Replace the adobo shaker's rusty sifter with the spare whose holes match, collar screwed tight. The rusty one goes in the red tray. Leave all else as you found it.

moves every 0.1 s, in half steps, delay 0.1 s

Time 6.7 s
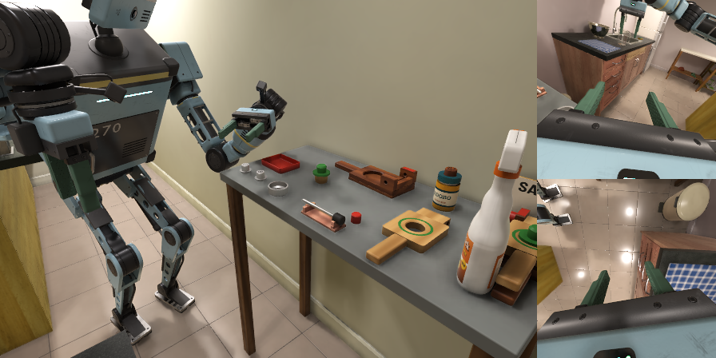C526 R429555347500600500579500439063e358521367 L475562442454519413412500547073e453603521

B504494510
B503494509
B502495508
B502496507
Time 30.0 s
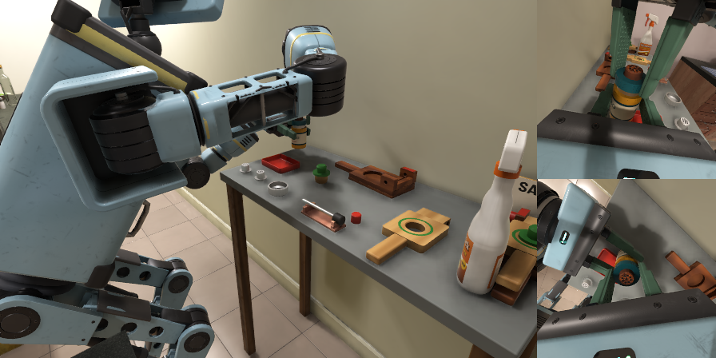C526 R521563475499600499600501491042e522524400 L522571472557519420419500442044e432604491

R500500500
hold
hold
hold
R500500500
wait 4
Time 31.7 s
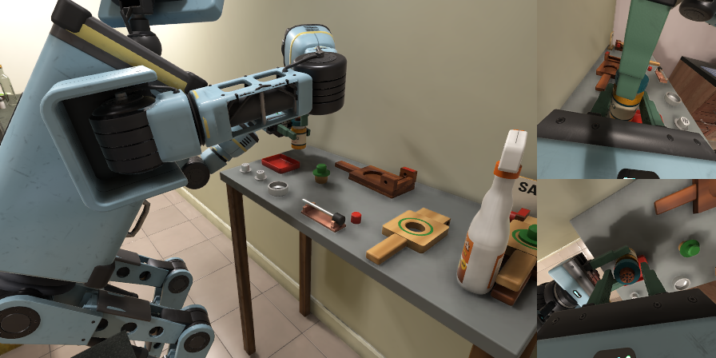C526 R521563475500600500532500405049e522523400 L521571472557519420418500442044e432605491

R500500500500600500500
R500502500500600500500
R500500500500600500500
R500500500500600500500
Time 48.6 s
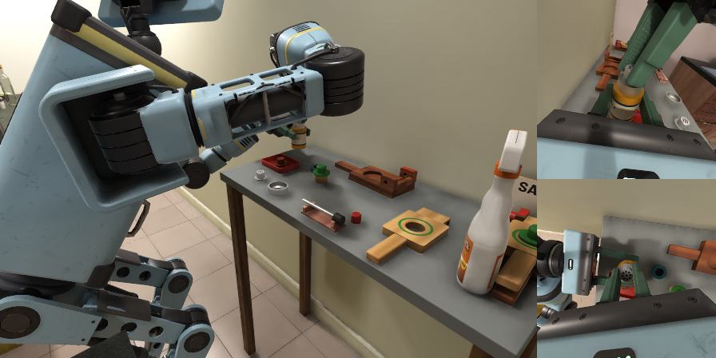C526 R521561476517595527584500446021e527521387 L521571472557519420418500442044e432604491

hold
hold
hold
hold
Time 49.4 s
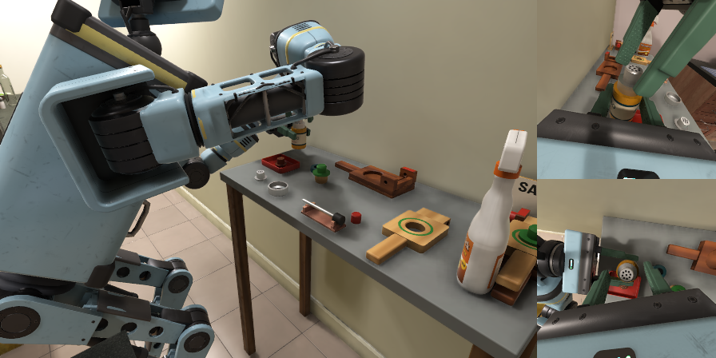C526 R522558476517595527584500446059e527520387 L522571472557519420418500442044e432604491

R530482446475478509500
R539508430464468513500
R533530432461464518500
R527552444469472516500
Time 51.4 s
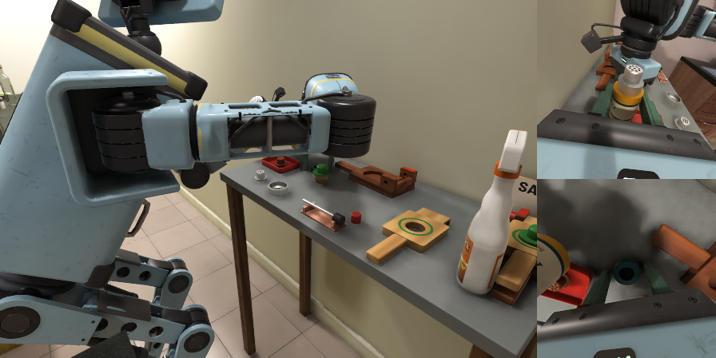C526 R532593456500600500595500470059e530538379 L521571472557519420418500442044e432604491

hold
R500500500500500500473
hold
hold
hold
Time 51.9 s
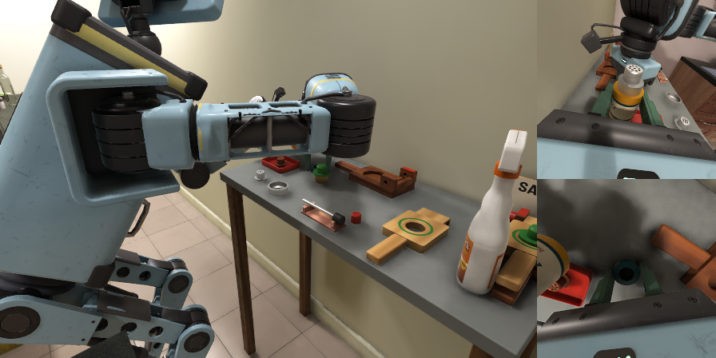C526 R532593456500600500595500470042e530538379 L521571472557519420418500442044e432604491

R499486502
R498462504
R494436508500498500500
R489414517500494500500e495448518
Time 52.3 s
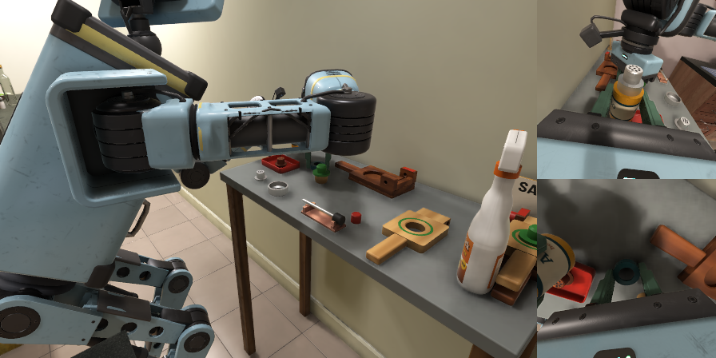C526 R532588456500600500596500470042e530534380 L522571472557519420418500442044e432604491

R484404526500490500500
R481402533500490500500
R477406535500492500500
R473410543500490500500
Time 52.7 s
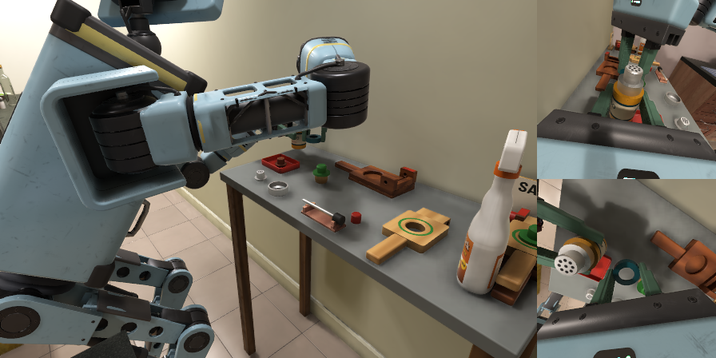C526 R529567463500600500597500477042e527522388 L521571472557519420418500442044e432604491

R469428551500490500500
R465460559500490500500
R471494548500492500500
R486524522
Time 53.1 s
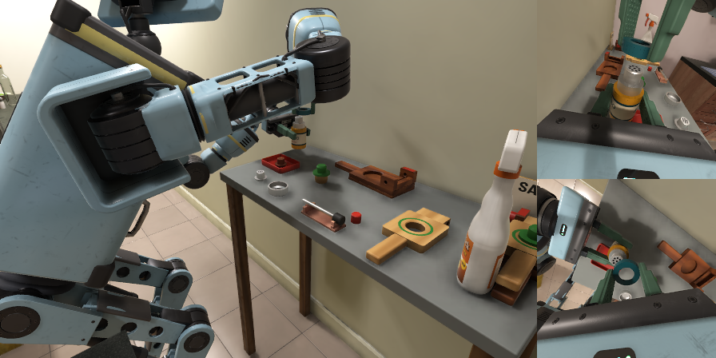C526 R521554474500600500599500484042e521517400 L521571472557519420418500442044e432604491

R498530504
R500516500
hold
hold
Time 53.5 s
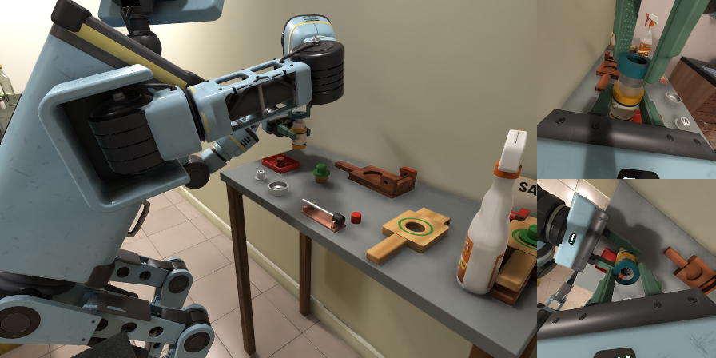C526 R521558475500600500599500485042e521519400 L522571472557519420418500442044e432604491

hold
R501512498
R499522497
R499526497
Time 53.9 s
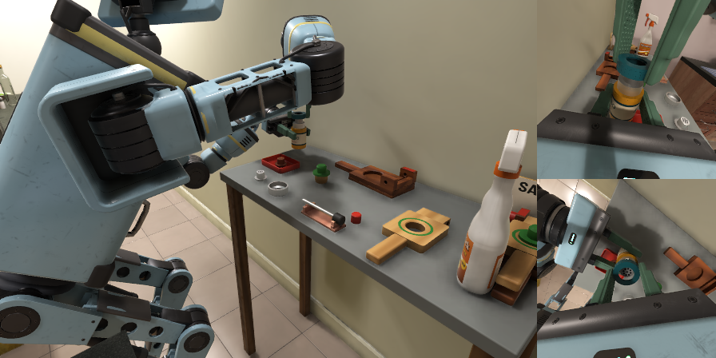C526 R520560475500600500599500485042e522520400 L521571472557519420418500442044e432604491

R501522498500508500500
R502514501500546500500
R500504500500586500500
R500502500500606500500
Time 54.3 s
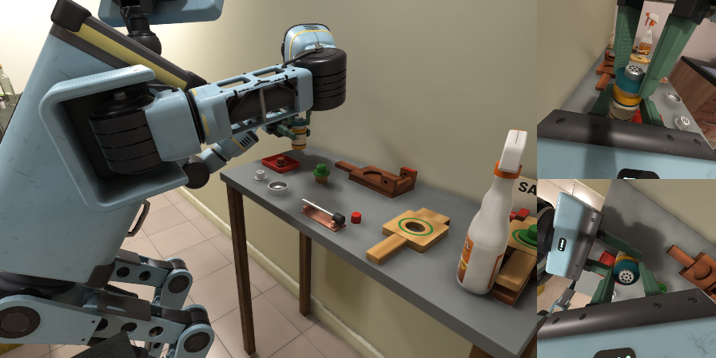C526 R521563475500600500593500462042e522521399 L522572473557519420418500442043e432604491

R500502500500610500500e499488497
R500502500499612502500
R500502500499610502500
R500502500500610500500
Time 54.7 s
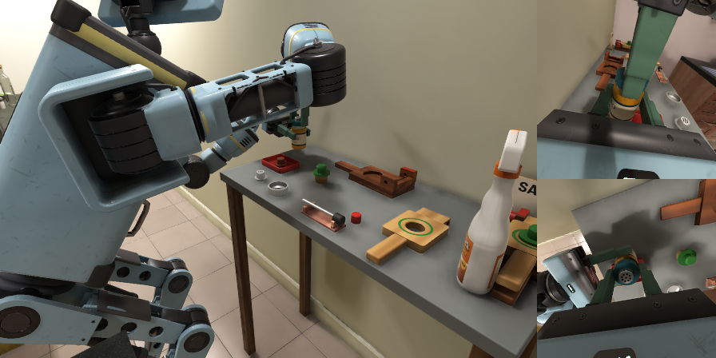C526 R521563475500600500535500406042e522519399 L521572472557519420418500442043e432604491

R500502500500610500500
R500502500500610500500
R500502500499610502500
R500502500499610502500
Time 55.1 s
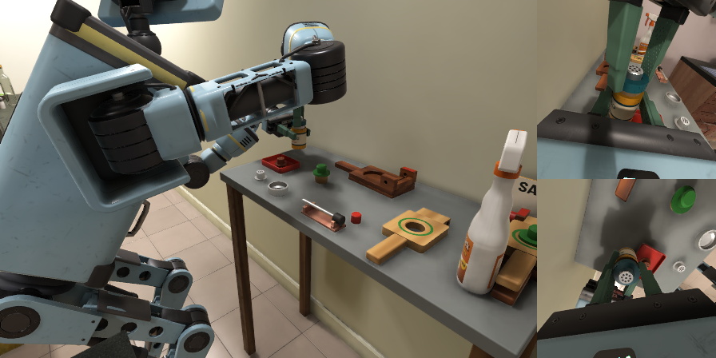C526 R521563475500600500464500407042e522518399 L522571472557519420418500442043e432604491

R500502500500608500500
R500502500500610500500e498486499 Le500502500
R500502500500610500500
R498502499500610500500
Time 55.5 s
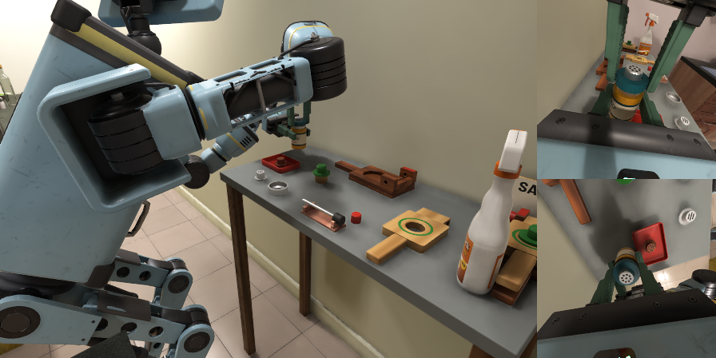C526 R521563475500600500407500464042e521517399 L522571472557519420418500442043e432604492

R500502500500612500500
R500502500499610502500
R500502500499610502500
R498502499500610500500
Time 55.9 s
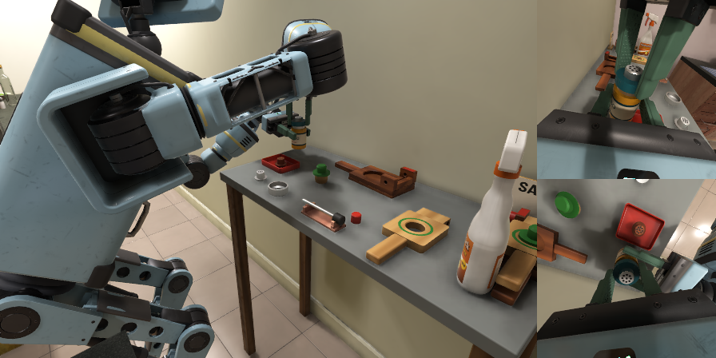C526 R521563475500600500415500553042e521514399 L521571472557519420418500442043e432604492

R498504499500612500500e497486496
R498502499500610500500
R500502500499610502500
R500502500499608502500
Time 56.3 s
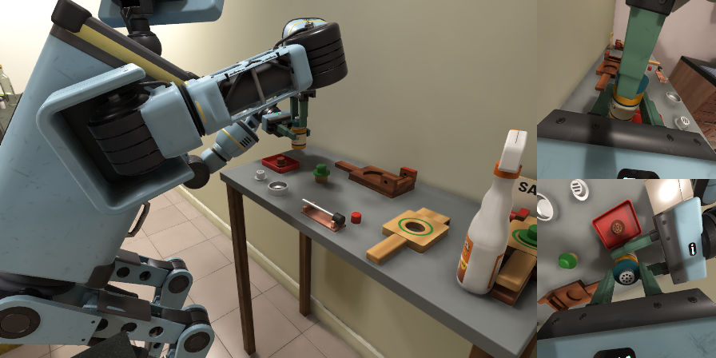C526 R521563475500600500482500598042e520511398 L521571472557519420418500442043e432604492

R500502500500610500500
R498502499498610499500e492480503
R498504499500610500500
R498502499500612500500
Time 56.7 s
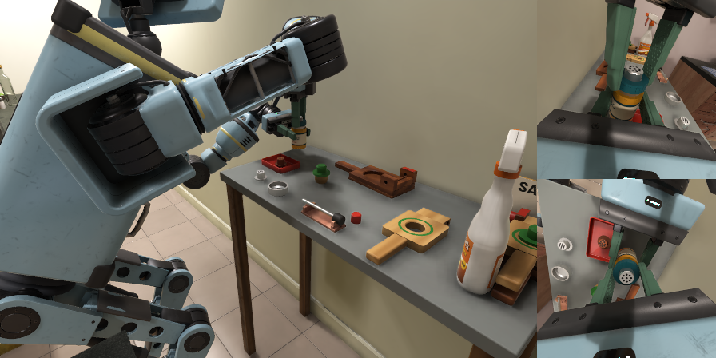C526 R521564475500600500561500580042e519507398 L521571472557519420418500442043e432605492

R500502500499602502500
R500502500499564502500
R500502500500524500500
hold
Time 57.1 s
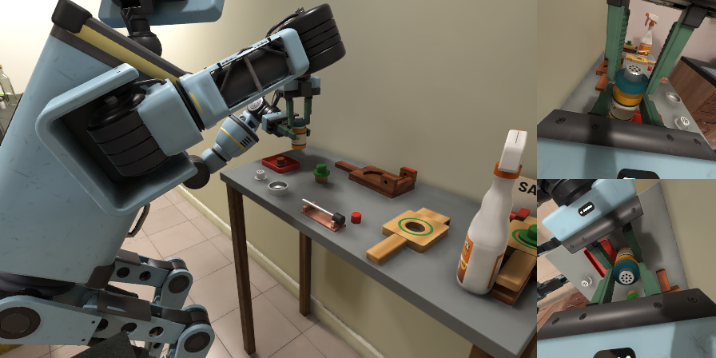C526 R521564475500600500594500533042e518506398 L522571472557519420418500442043e432605492

hold
R498504499500452500510
R500502500500406500507
R500502500500390500500
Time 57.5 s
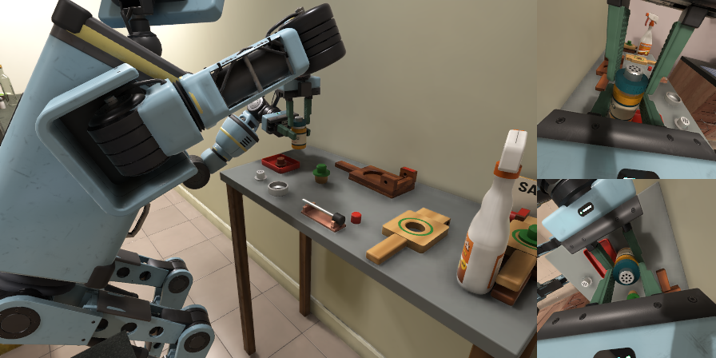C526 R521564475500600500585500552050e519507398 L521571472557519420419500442043e432605492

R500500500500390500500
R499500502500392500500
R499498502500390500500
R500498500500390500500e502506501
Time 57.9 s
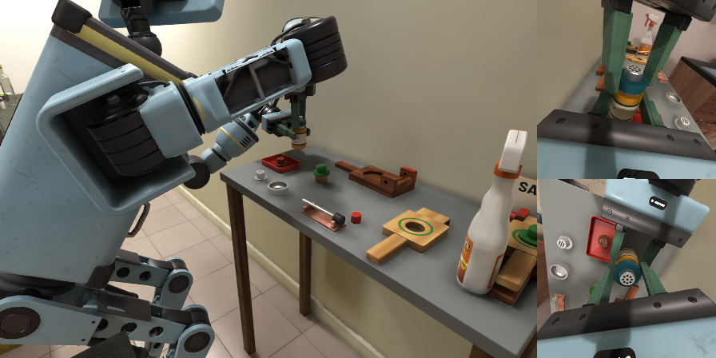C526 R521564475500600500530500596049e520510398 L521571472557519420419500442043e432605492

R500500500500390500500
R502500501500392500500
R500500500502390501500
R500500500502390501500
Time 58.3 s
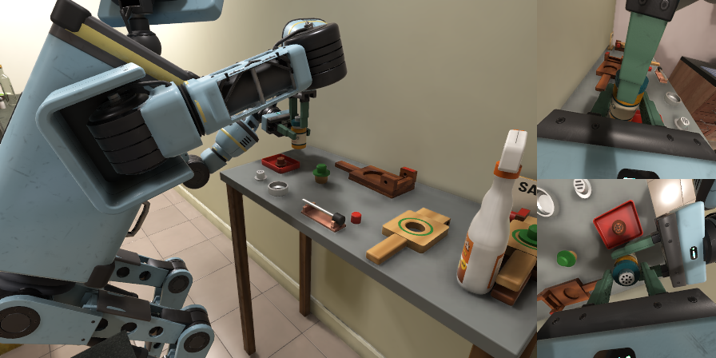C526 R521564475500600500449500586049e520513399 L521571472557519420418500442043e432604491

R500500500500390500500
R500500500500390500500
R500500500500390500500
R502500501500390500500
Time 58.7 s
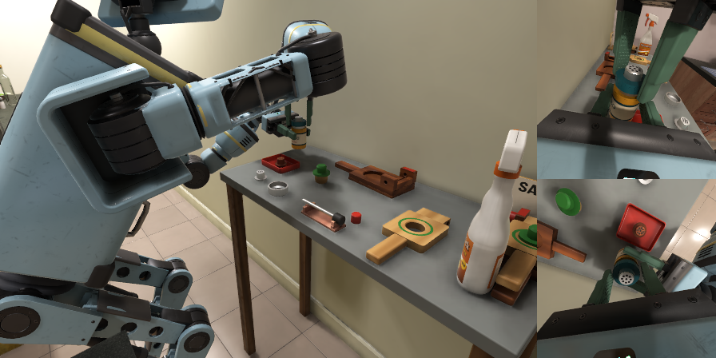C526 R521564475500600500401500511049e521516399 L521571472557519420418500442043e432604491

R500500500502390501500
R500500500502392501500e502504496
R500500500500390500500
R500498500500390500500
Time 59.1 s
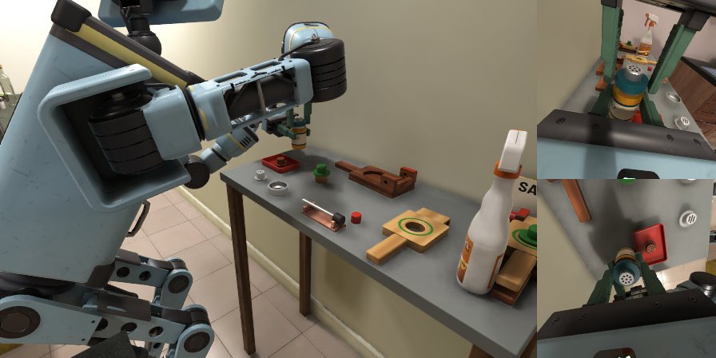C526 R521564475500600500418500442049e521518399 L522571472557519420418500442043e432604491

R500500500500390500500
R500500500500392500500
R500500500500390500500
R500500500502390501500
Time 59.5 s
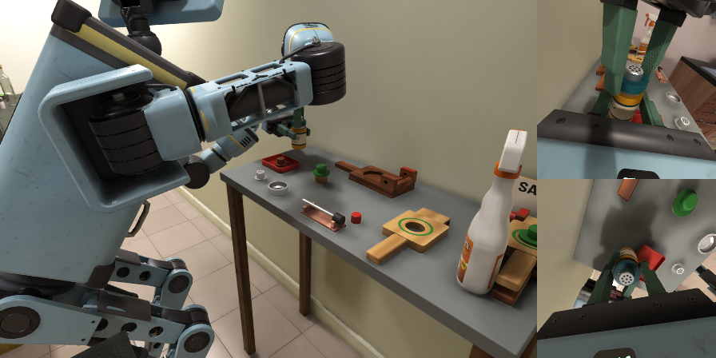C526 R521564475500600500488500401049e522519399 L522571472557519420418500442043e432604492

R500500500502392501500
R500500500500392500500
R500500500500390500500e499498502
R500500500500392500500
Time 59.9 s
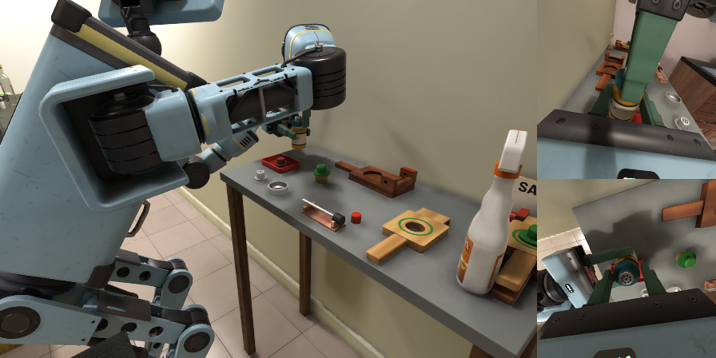C526 R521564475500600500572500431049e522521400 L522571472557519420418500442043e432604492

R502498501501400498500
R499500502500438500500
R500500500500476500500
R500500500
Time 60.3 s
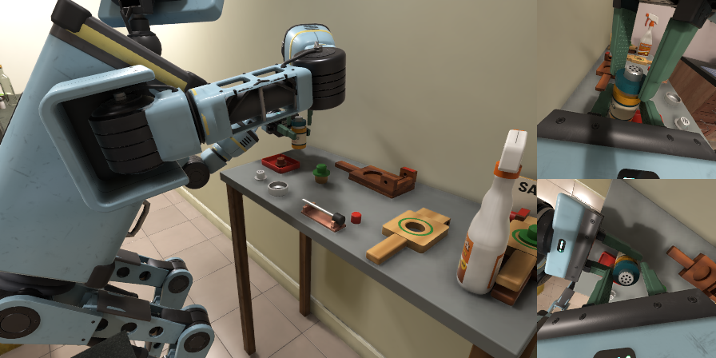C526 R521564475500600500598500483049e522522400 L522571472557519420418500442043e432604491

hold
R500500500500508500483
R500500500500548500500
R500500500500588500500
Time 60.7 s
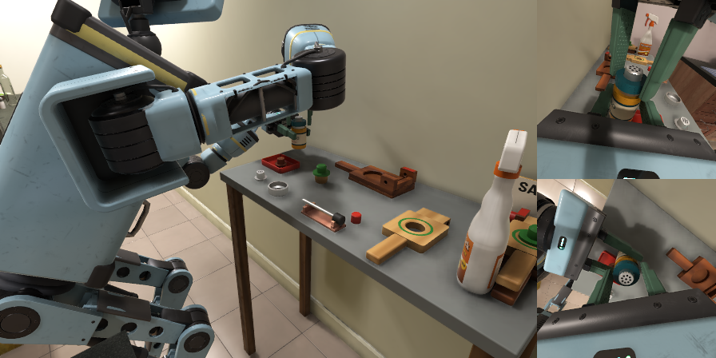C526 R521564475500600500598500481044e522521400 L521571472557519420418500442043e432604491

R500500500500606500500
R500500500500610500500
R500502500500610500500
R500502500500610500500
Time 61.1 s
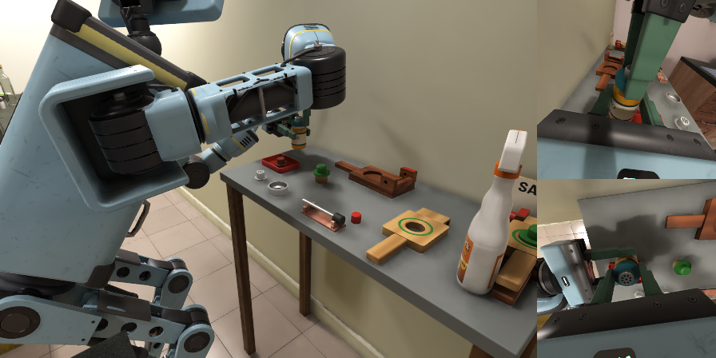C526 R521564475500600500551500414041e522521399 L521571473557519420418500442043e432604491

R500500500499610502500e498486499
R500500500499610502500
R497500501500610500500
R497502501500610500500
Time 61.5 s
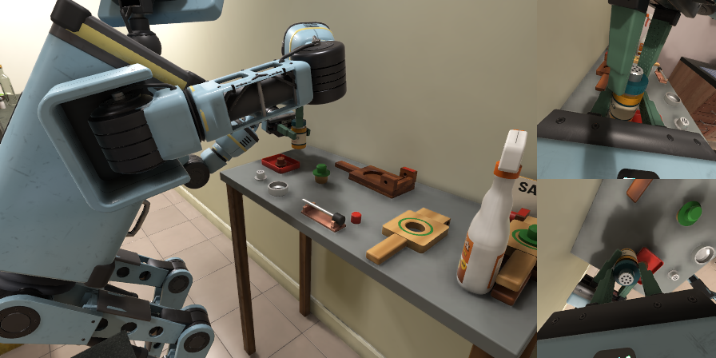C526 R521564475500600500471500404041e522518399 L521571473557519420418499442043e432604491

R499502502499610502500
R499500502499612502500
R499500502500610500500
R499500502500610500500
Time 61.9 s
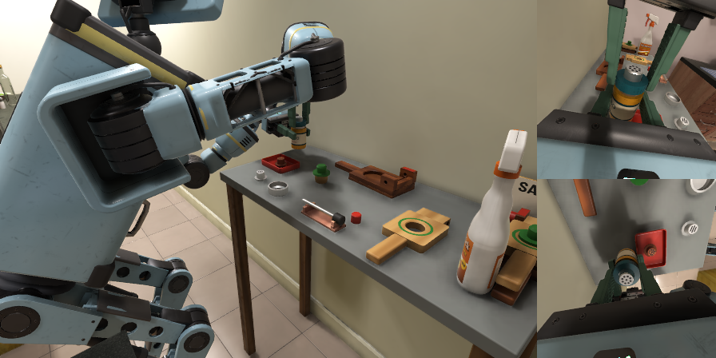C526 R521564475500600500409500458041e521517399 L521571473557519420419499442043e432604492

R499502502500610500500
R499502502502612501500e498488499
R500500500502612501500
R502500501500610500500
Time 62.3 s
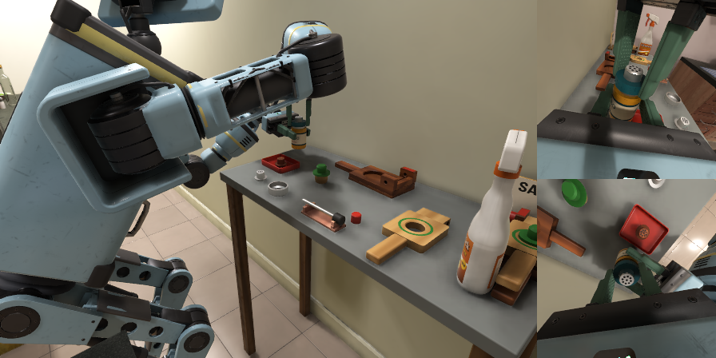C526 R521564475500600500408500539041e521515399 L522572473557519420419499442043e432604492

R501500503500608500500
R501502503500612500500
R502500501500612500500
R502500501500610500500e496484495
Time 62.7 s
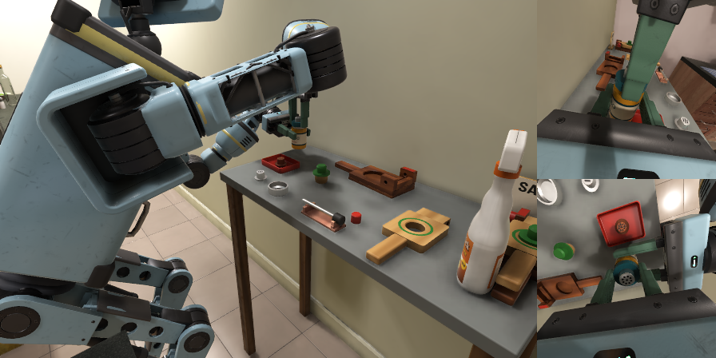C526 R521564475500600499457501590041e520513399 L522571473557519420419499442043e432604492

R502502501500610500500
R502502501500612500500
R502500501501610498500
R500500500501610498500
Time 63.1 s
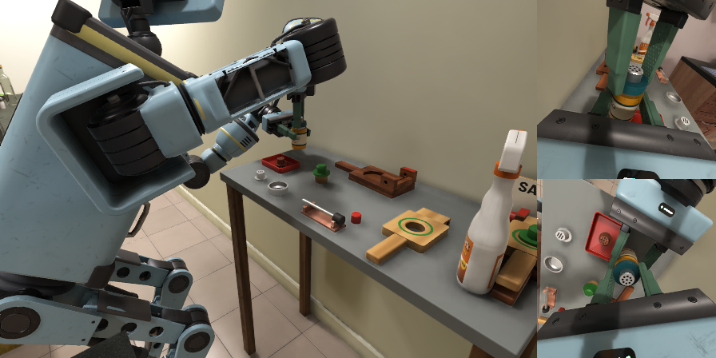C526 R521564475500600500547500588041e519509399 L522572473557520420419499442043e432605492

R500502500500612500500
R500502500500604500500
R502502501498566499500
hold
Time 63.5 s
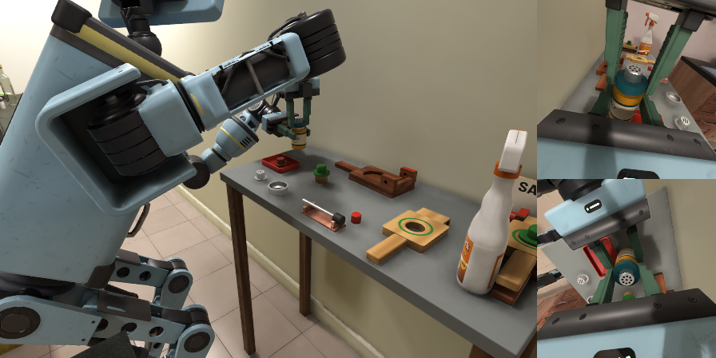C526 R521564475500600500593500536041e518507399 L522571472557519420418500442043e432605492

hold
R501502498500500500500
hold
R501502498500492500510
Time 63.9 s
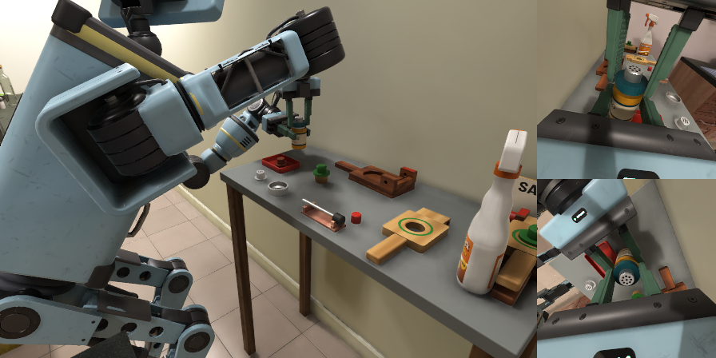C526 R521564475500600500596500526041e518507399 L522571472557519420418500442043e432605491

R500502500500456500508
R500502500500420500500
R500500500500404500500e503508499
R500498500500400500500
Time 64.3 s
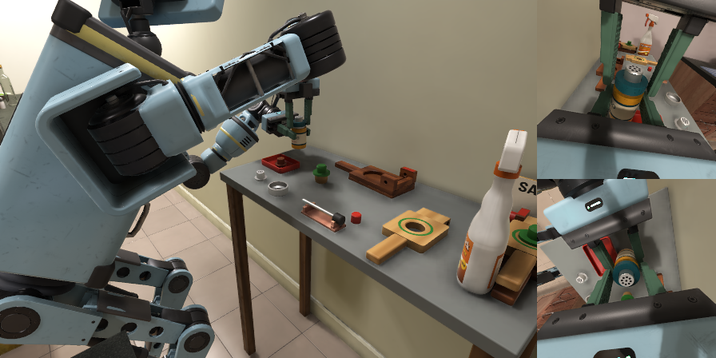C526 R521564475500600500578500562049e519509399 L521571472557519420418500442043e432605492

R500498500500400500500
R500500500500398500500
R502500501502398501500
R500500500502400501500
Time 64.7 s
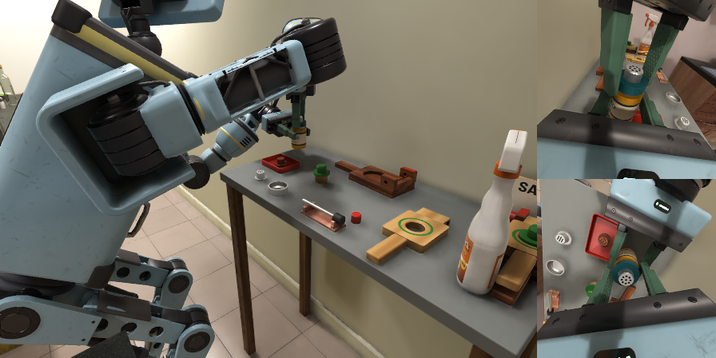C526 R521564475500600500514500599049e520512399 L521571472557519420418500442043e432605492

R500500500500400500500
R500500500500402500500
R500500500500400500500
R500500500502400501500e502504501
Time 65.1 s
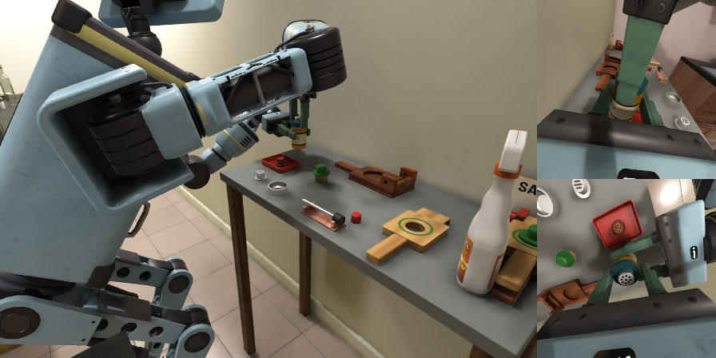C526 R521564475500600499451500587049e520514399 L521571472557519420418500442043e432605492

R500500500502400501500
R500500500501400498500
R500500500501400498500
R500500500500408500500
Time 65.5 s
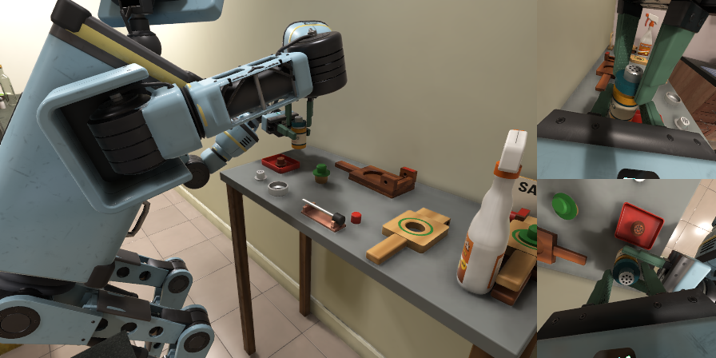C526 R521564475500600500404500529049e521516399 L521571472557519420418500442043e432604491

R501500498500442500500
R500500500
hold
hold
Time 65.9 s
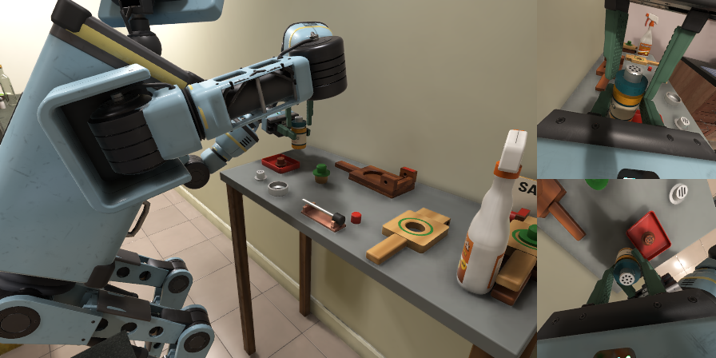C526 R521564475500600500401500484049e521517399 L521571472557519420418500442043e432604491

R500500500500544500483
R500500500500588500500
R500500500500602500500
R500500500500604500500e497486496
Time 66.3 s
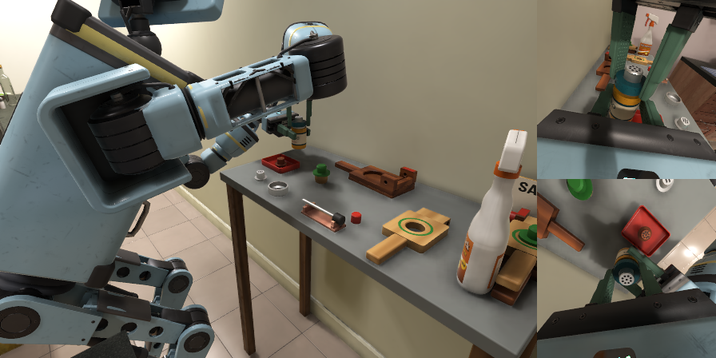C526 R521564475500600500401500517042e521516399 L522571473557519420419500442043e432604491

R500500500500604500500
R500500500500598500500
R500500500500576500500
R500500500500552500500
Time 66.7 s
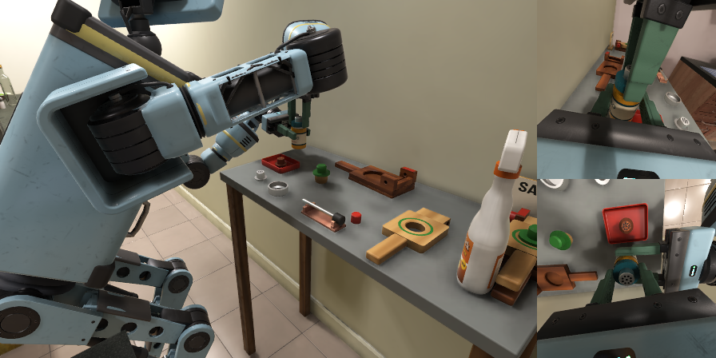C526 R521564475500600500441500581041e521514399 L521571473557519420418500442043e432604492

R500500500500540500500
R500500500500536500500
R500500500499536502500
R500500500499536502500
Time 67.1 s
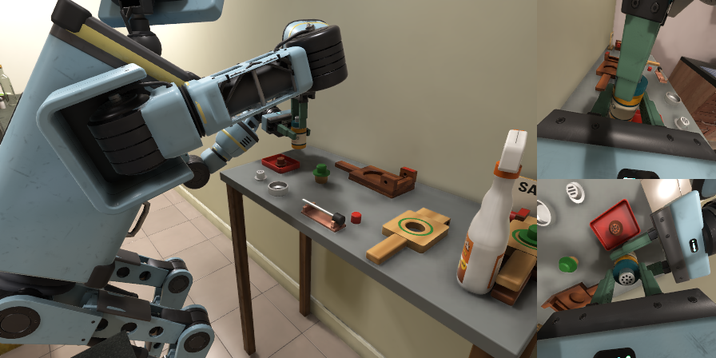C526 R521564475500600500475500597041e520513398 L521571473557519420418500442043e432604492

R499500502500536500500
R499500502500536500500
R499500502500538500500
R500500500500494500500 L500500500500500500500
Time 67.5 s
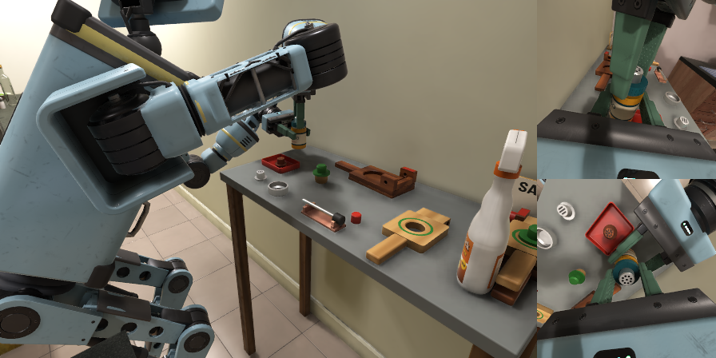C526 R521564475500600500497500600041e520512399 L521571473556519419418500443043e432604492

hold
hold
hold
hold
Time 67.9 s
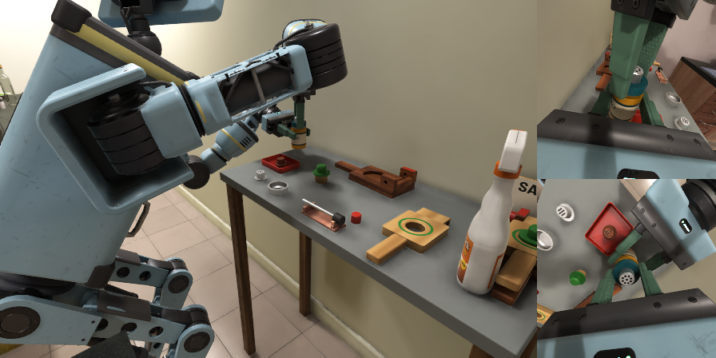C526 R521564475500600500496500600041e520512399 L521571473557519420419500442043e432605491

R500500500500512500500
R500500500500526500500
R502500501500536500500
R500500500500536500500
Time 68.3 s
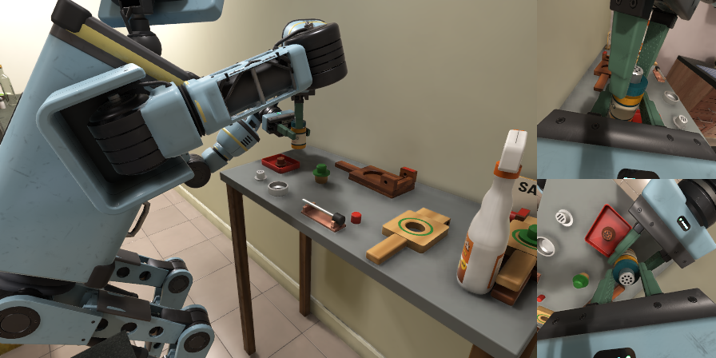C526 R521564475500600500507500600041e520512399 L521571472554519418417499445043e433604492

R500500500500526500500
hold
R502500501
hold
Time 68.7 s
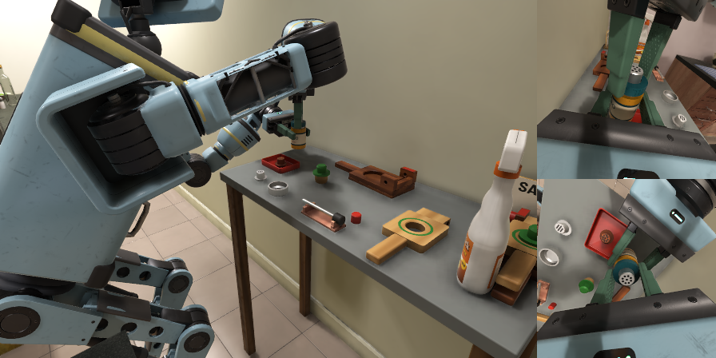C526 R521564475500600500518500598041e520512399 L521571472553519417416499446043e433604493

L502500501500492500525
hold
hold
hold
L498500504
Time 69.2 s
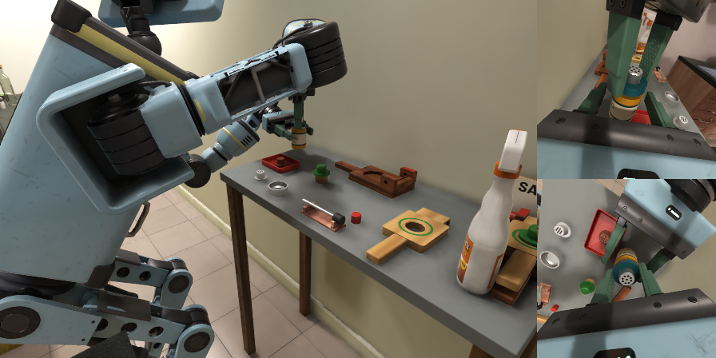C526 R521565475500600500521500598041e520512399 L521571472555519419417499444068e433604492

L490496515
L480492530
L467482546
L463472555
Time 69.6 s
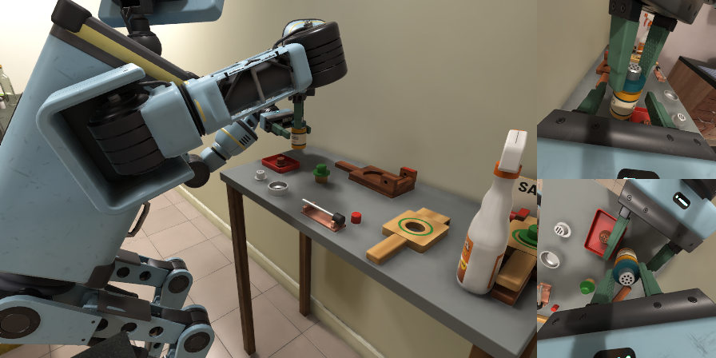C526 R521565475500600500521500598041e520512399 L519570476556519419418499443068e431604494

L464458551
L473452540
L482460527
L487474516
